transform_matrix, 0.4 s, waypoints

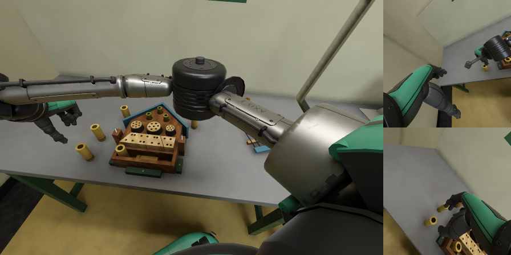R 531 131 158, 1 0 -100, 97 -25 1, 51, tips 15 14 124, 24 80 126, 6 80 125, -10 40 66, -21 39 59. L 409 331 396, 0 0 -100, -99 16 0, 96, tips 15 12 123, 21 -106 124, 4 -106 125, -13 -107 122, -28 -104 102. Base. Head -28 43. Camera 113 -38 506, 58 -34 -74, -46 -88 4
right matrix: 0.245 0.969 0.006 0.531 0.969 -0.245 -0.003 0.131 -0.001 0.007 -1.000 0.158; gripper: 0.051; thumb: 0.015 0.014 0.124; index: 0.024 0.080 0.126; middle: 0.006 0.080 0.125; ring: -0.010 0.040 0.066; little: -0.021 0.039 0.059
left matrix: -0.163 -0.987 0.003 0.409 -0.987 0.163 -0.002 0.331 0.001 -0.003 -1.000 0.396; gripper: 0.096; thumb: 0.015 0.012 0.123; index: 0.021 -0.106 0.124; middle: 0.004 -0.106 0.125; ring: -0.013 -0.107 0.122; little: -0.028 -0.104 0.102
base: 0.000 0.000 0.000
head: -0.486 0.750

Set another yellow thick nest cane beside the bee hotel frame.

right matrix: 0.246 0.969 0.001 0.531 0.969 -0.246 -0.001 0.132 -0.001 0.001 -1.000 0.149; gripper: 0.048; thumb: 0.015 0.017 0.124; index: 0.024 0.078 0.126; middle: 0.006 0.079 0.125; little: -0.021 0.039 0.058
left matrix: -0.163 -0.987 0.003 0.410 -0.987 0.163 -0.001 0.331 0.001 -0.003 -1.000 0.396
